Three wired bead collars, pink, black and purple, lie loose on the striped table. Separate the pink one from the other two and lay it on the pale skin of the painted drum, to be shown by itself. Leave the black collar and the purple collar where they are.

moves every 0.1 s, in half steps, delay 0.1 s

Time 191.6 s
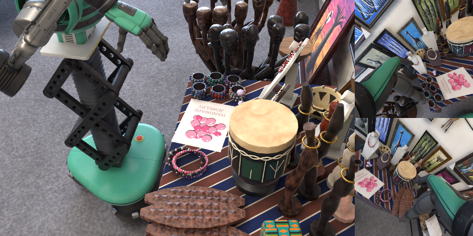C545 R471627441500600500598500481096t515488623i521606624m504606625r487607622l472604602e385634433 L515638521499600500402499520096t515512623i521394624m504394625r487393622l472396602e486613609

hold
Rm500498500
Ri498500500m500481499r500489501l500498501
Ri496500500m500456485r500458494l502476507
Ri495500500m502445462r502437467l506446496
Rm502458456r503449447l507439468
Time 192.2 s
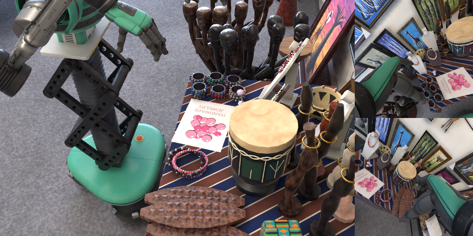C545 R471627441500600500598500481086t515488623i518605624m504573618r487578620l473590608e385634433 L515638521499600500402499520096t515512623i521394624m504394625r487393622l472396602e486613609

Ri498500500m502482469r502476456l505461455
Rr501496479l501489465
Rm500499494l500501483
Ri500499500m500500495r500501495
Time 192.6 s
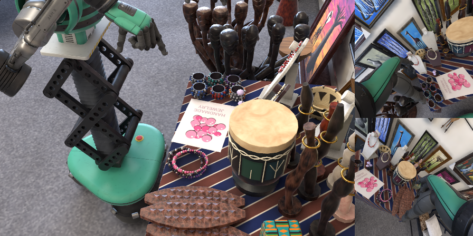C545 R471627441500600500598500481072t515488623i516605624m506544579r490539570l478539564e385634433 L515638521499600500402499520096t515512623i521394624m504394625r487393622l472396602e486613609

R501514501t500506501i500494501r500501496l501500497
R506538503t500511501i500489501
R511566505t500512501i499485498
R516590507t500511499i499486492
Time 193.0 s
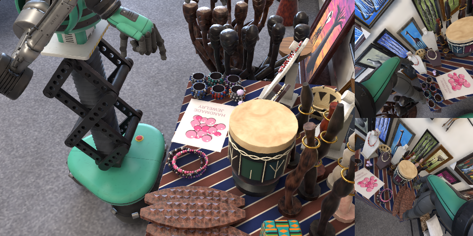C545 R473635442500600500598500481056t515498624i515593625m506544574r490540566l479539560e384640434 L515638521499600500402499520096t515512623i521394624m504394625r487393622l472396602e486613609

R519606510500502500500t500511494i500487485
R519610510t500513485i501489485
R516608510t501511484i502490491e478558523
R514608508500502500500t501508488i502490497
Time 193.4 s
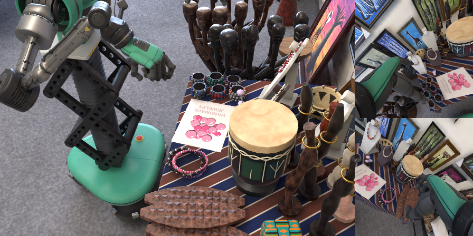C545 R476655443500600500598500481034t516512615i516578609m506544574r490540566l479539560e383652437 L515638521499600500402499520096t515512623i521394624m504394625r487393622l472396602e486613609

R514608508t501510495i501494500
R514610508t500510498i500495500
R513610507t500505499i501494498m500500499r500500499l500500499
R511610505500502500500t500499500i500498500m501500500
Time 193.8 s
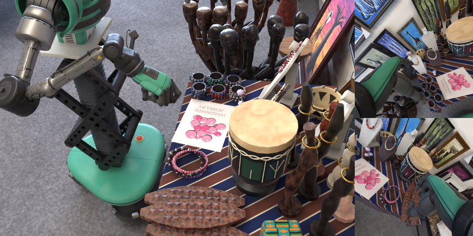C545 R480682445500600500598500480017t516524606i517568608m506544574r490540566l479539560e377663443 L515638521499600500402499520096t515512623i521394624m504394625r487393622l472396602e486613609

R509610506t500499500
R509610506499502499500t500501500i499500500m500500501
R509610506499502499500t500507498i501493497m500500498r500500498l500500499e488524521
R507610504t501502500i500501500m499500500r500500501l500500501e492522520
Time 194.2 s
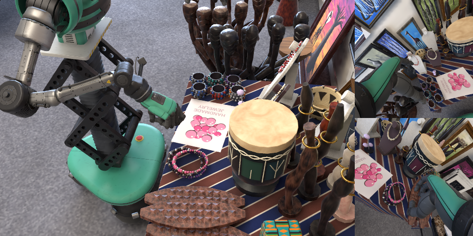C545 R482705446499600500598500478015t517525606i517566607m506544574r490540565l479539559e374669448 L515638521499600500402499520096t515512623i521394624m504394625r487393622l472396602e486613609

R506610503r500500501l500500501
R504610501501502499500m500500501
R504596501
R501576501
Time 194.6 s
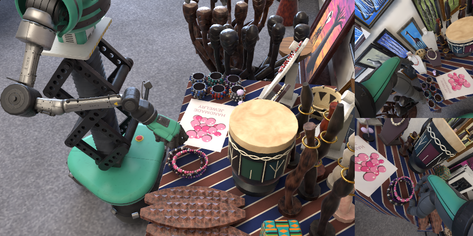C545 R483726447499600501597501478016t517525606i517568608m506544574r490540566l479539560e374674452 L515638521499600500402499520096t515512623i521394624m504394625r487393622l472396602e486613609

R500554500
R500538500
R501526501
R500520500
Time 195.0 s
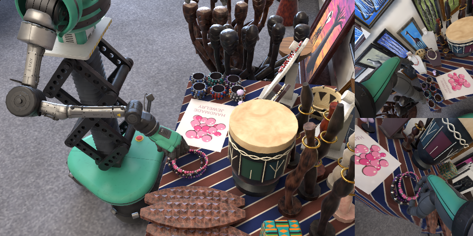C545 R483737447500600501597500477016t517525606i517568608m506544574r490540566l479539560e375678455 L515638521499600500402499520096t515512623i521394624m504394625r487393622l472396602e486613609

R500512500
hold
R500500500
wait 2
R501510501
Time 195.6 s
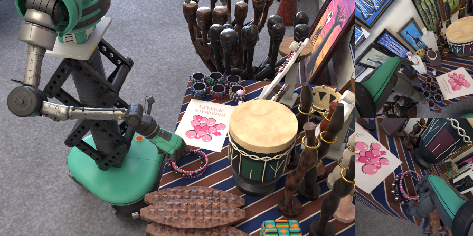C545 R483739447500600501597500477016t517525606i517568608m506544574r490540566l479539560e375679456 L515638521499600500402499520096t515512623i521394624m504394625r487393622l472396602e486613609

R504528501
R504538501497500500500
R504534501
R503526503
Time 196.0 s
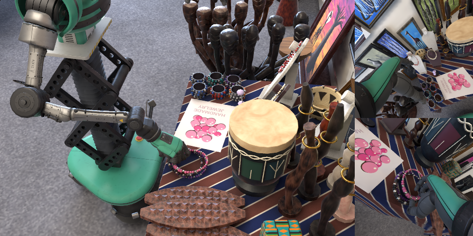C545 R484745447500600500597500477016t517525606i517568608m506544574r490540566l479539560e377681458 L515638521499600500402499520096t515512623i521394624m504394625r487393622l472396602e486613609

R503518500
R501512499
hold
hold
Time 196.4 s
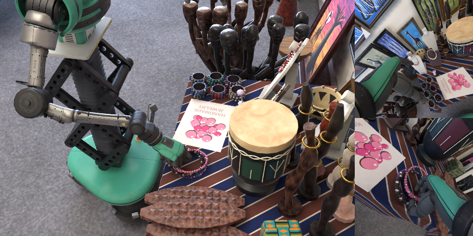C545 R484749447500600499597500477016t517525606i517568608m506544574r490540566l479539560e378682459 L515638521499600500402499520096t515512623i521394624m504394625r487393622l472396602e486613609

Rt500501500i500499500
Rt500505500i500495500
hold
Ri501495500
Rt500502500i501495500
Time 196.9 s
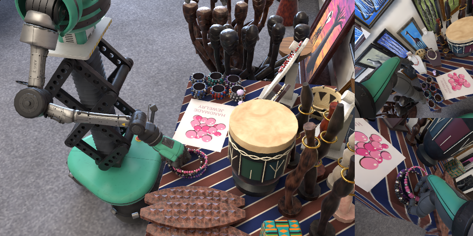C545 R484749447500600499597500477010t517529606i518564608m506544574r490540566l479539560e378682459 L515638521499600500402499520096t515512623i521394624m504394625r487393622l472396602e486613609

Ri501495500
Rt500502500i500495500
Rt500503500i500495500
Rt500504500i500495500
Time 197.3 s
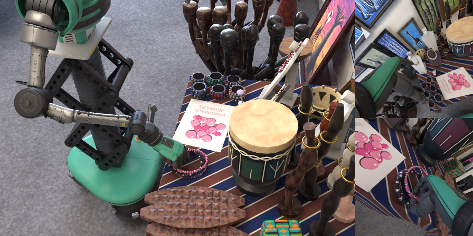C545 R484749447500600499597500477005t517531606i518558608m506544574r490540566l479539560e378682459 L515638521499600500402499520096t515512623i521394624m504394625r487393622l472396602e486613609

Rt500504500i501495500
Rt500502498i500497498
Rt501506496i501494495m500500498r500500497l500500498
Rt501511493i502490492m500500497l501500497
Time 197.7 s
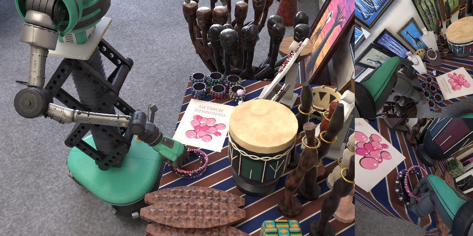C545 R484749447500600499597500477002t517533607i519556609m506544574r490540566l479539560e378682459 L515638521499600500402499520096t515512623i521394624m504394625r487393622l472396602e486613609

Ri502489493m500500497r500500497
Rt501511495i502488493m500500497r500500497l501501497
Rm500500497r500500497
Rm500500497r500500497l500500498
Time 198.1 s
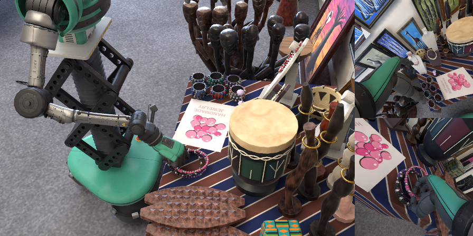C545 R484749447500600499597500477000t517535606i523555608m507544570r490540562l479540556e378682459 L515638521499600500402499520096t515512623i521394624m504394625r487393622l472396602e486613609

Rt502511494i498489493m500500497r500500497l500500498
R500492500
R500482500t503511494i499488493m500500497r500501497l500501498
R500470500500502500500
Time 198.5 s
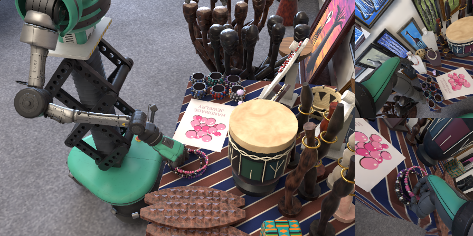C545 R484748447500600499597500477000t518535605i519555608m507544567r490540559l479540554e378682459 L515638521499600500402499520096t515512623i521394624m504394625r487393622l472396602e486613609

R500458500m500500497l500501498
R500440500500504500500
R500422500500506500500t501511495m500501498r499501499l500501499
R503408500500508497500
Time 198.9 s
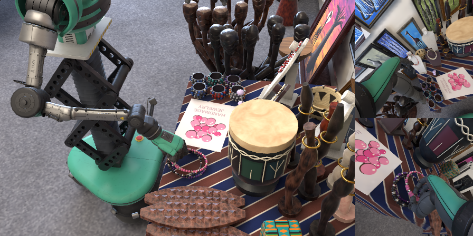C545 R484738447500600499597500475000t519535606i519555608m507544563r490541557l478541552e376679456 L515638521499600500402499520096t515512623i521394624m504394625r487393622l472396602e486613609

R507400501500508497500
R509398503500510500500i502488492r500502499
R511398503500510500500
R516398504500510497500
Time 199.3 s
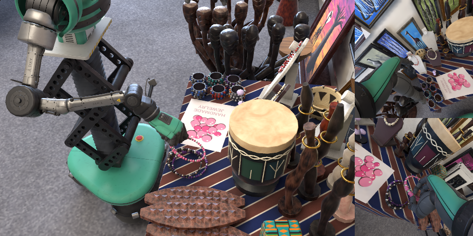C545 R485719447501600499595498469000t519535606i519555608m507545563r490542556l478542551e376677454 L515638521499600500402499520096t515512623i521394624m504394625r487393622l472396602e486613609

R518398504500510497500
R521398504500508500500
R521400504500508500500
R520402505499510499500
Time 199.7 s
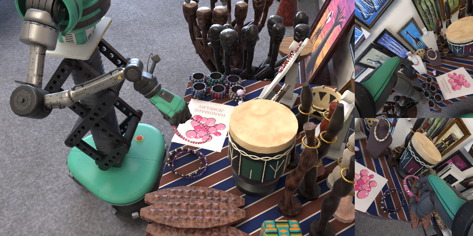C545 R489697448503600499593497463000t519535606i520555609m507545563r490543556l478542551e383674449 L515638521499600500402499520096t515512623i521394624m504394625r487393622l472396602e486613609

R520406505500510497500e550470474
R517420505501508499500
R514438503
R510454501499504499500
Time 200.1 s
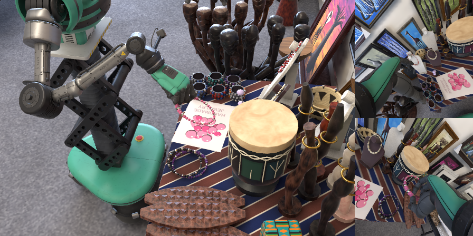C545 R493678449504600498590496456000t519535606i520555609m507545563r490543556l478542551e394668444 L515638521499600500402499520096t515512623i521394624m504394625r487393622l472396602e486613609

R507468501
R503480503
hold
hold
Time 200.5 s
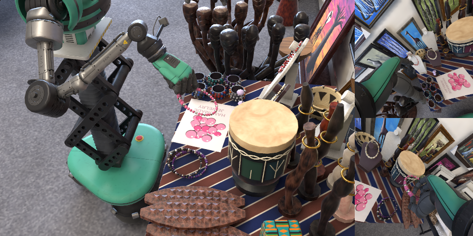C545 R495671449504600498589495455000t519535606i520555609m507545563r490543556l478542551e399666443 L515638521499600500402499520096t515512623i521394624m504394625r487393622l472396602e486613609

R504498499
R521500495
R541500489500500497500
R566502483497500494500
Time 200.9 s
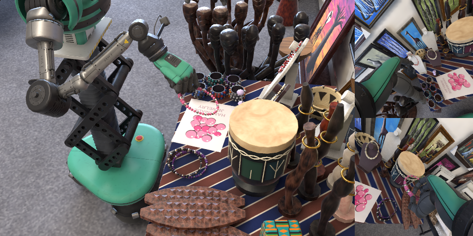C545 R498671449504600498589495455000t519535606i520555609m507545563r490543556l478542551e402665443 L515638521500600500402500520096t515512623i521394624m504394625r487393622l472396602e486613609

R585502479497500494500
R597502477496500493500
R603502474496500493500
R606502474497500492500
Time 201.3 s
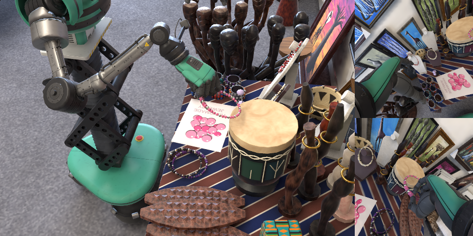C545 R516671444508600496589491455000t519535606i520555609m507545563r490543556l478542551e418665447 L515638521500600500402500520096t515512623i521394624m504394625r487393622l472396602e486613609

R603506474496500490500
R585522479494500492500
R563538483496500493500t501511495i502487491
R535544489
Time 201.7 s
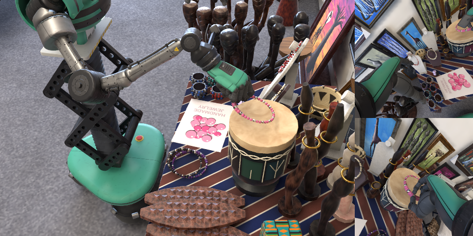C545 R536675438512599494588487455000t519535606i520555609m507545563r490543556l478542551e431663453 L515638521499600500402499520096t515512623i521394624m504394625r487393622l472396602e486613609

R515540495497502494500
R504532499
R500526500499500496500
R500520500
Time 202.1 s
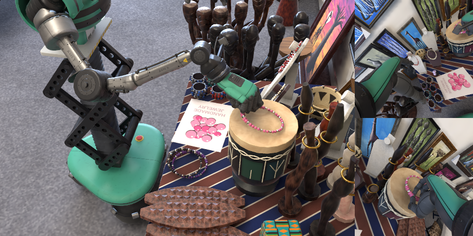C545 R540682437515599492588484455001t519534607i519555608m507545563r490543556l478542551e430666455 L515638521499600500402499520096t515512623i521394624m504394625r487393622l472396602e486613609

R500514500
hold
R500502500
hold
